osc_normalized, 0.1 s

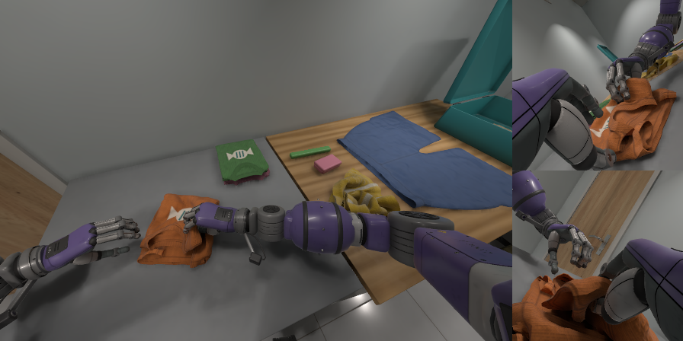R 406 117 830, 20 69 -69, 26 64 72, 0, tips 15 45 122, 24 56 126, 4 56 125, -13 50 122. L 400 273 836, 24 -65 -72, -26 68 -69, 45, tips 15 -17 124, 21 -77 125, 4 -76 125, -13 -78 122. Base. Head -11 47. Camera 174 -16 1283, 67 -14 -73, -20 -98 0

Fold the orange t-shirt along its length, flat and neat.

[-0.002, -0.001, -0.003, 0.000, 0.000, 0.000, 1.00, 0.000, 0.000, 0.000, 0.000, 0.000, 0.000, 0.000, 0.000, 0.000, 0.000, 0.000, 0.000, -0.013, -0.006, -0.002, 0.001, 0.000, 0.084, 0.07, 0.000, 0.000, 0.000, 0.000, 0.000, 0.000, 0.000, 0.000, 0.000, 0.000, 0.000, 0.000, 0.000, 0.000, 0.000, 0.000, 0.000]
